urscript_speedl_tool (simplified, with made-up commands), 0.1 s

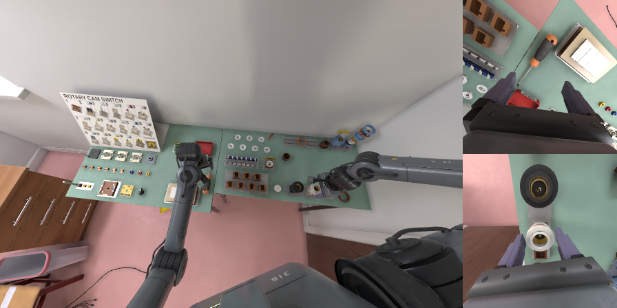R 405 739 132, 0 100 0, -6 0 100, 61. L -144 695 211, 0 100 0, -94 0 -33, 94. Base. Camera 821, 0 92 39, 100 0 0

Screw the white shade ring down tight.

right: speedl(in_tool([0.000, 0.000, 0.000, 0.00, 0.00, -1.24]), a=5)
right: rq_move(136)
left: speedl(in_tool([0.000, 0.000, 0.000, 0.00, 0.00, 0.00]), a=5)
left: rq_move(0)
set_base([0.000, 0.000, 0.00])
